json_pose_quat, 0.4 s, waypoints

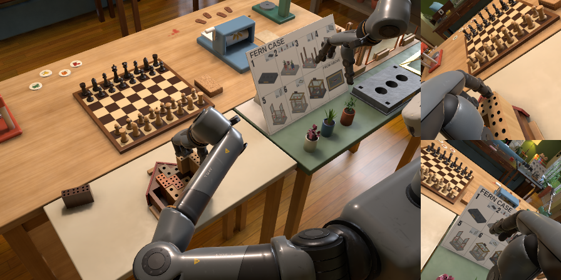R 462 -197 1138, 1 0 -100, 100 -8 1, 96, tips 17 -13 122, 29 106 123, 6 107 125, -18 107 121. L 559 210 934, -7 -1 -100, -98 -19 7, 51, tips 16 -1 124, 28 -92 125, 6 -45 64, -14 -43 56. Base. Camera -105 571 1761, 60 -38 -71, -55 -84 -1
{"right": {"position": [0.462, -0.197, 1.138], "rotation": [0.002, 0.736, 0.677, 0.003], "gripper": 0.096, "thumb": [0.017, -0.013, 0.122], "index": [0.029, 0.106, 0.123], "middle": [0.006, 0.107, 0.125], "ring": [-0.018, 0.107, 0.121]}, "left": {"position": [0.559, 0.210, 0.934], "rotation": [0.023, 0.772, -0.635, -0.024], "gripper": 0.051, "thumb": [0.016, -0.001, 0.124], "index": [0.028, -0.092, 0.125], "middle": [0.006, -0.045, 0.064], "ring": [-0.014, -0.043, 0.056]}, "base": [0.000, 0.000, 0.000]}

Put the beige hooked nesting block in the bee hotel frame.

{"right": {"position": [0.462, -0.198, 1.138], "index": [0.029, 0.106, 0.124]}, "left": {"position": [0.555, 0.219, 0.932], "rotation": [0.026, 0.772, -0.635, -0.028], "gripper": 0.035, "thumb": [0.018, -0.016, 0.125], "index": [0.027, -0.077, 0.126], "ring": [-0.013, -0.043, 0.056]}}
